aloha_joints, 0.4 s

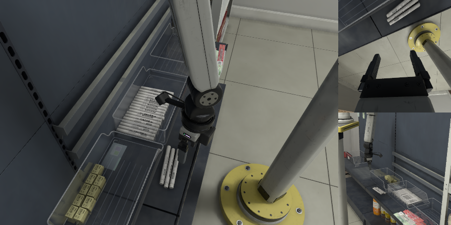R joints 15 87 107 0 -18 45, 370 -72 218, 6 -2 -100, -87 -48 -4, 68. Camera 574 198 719, -31 -58 -75, -89 46 1
[0.270, 1.525, 1.872, 0.002, -0.317, 0.794, 1.00]

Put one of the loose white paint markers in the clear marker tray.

[0.296, 1.644, 1.727, 0.002, -0.304, 1.070, 0.68]
